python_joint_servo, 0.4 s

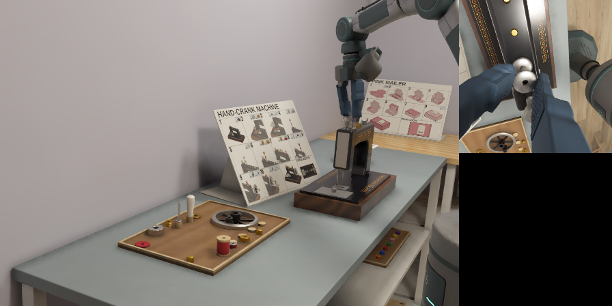R joints 62 35 74 -2 82 -102, 300 -525 274, -12 15 -98, -63 75 19, 25. Torso joints 167. Base. Camera 498 1157 521, 10 -97 -23, -99 -11 5
arm.servo_j([1.081, 0.610, 1.290, -0.036, 1.424, -1.774])
arm.gripper.move(0.025)
torso.move(0.167)
base.move(0.000, 0.000, 0.000)

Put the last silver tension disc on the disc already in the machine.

arm.servo_j([1.085, 0.618, 1.299, -0.037, 1.406, -1.776])
arm.gripper.move(0.022)
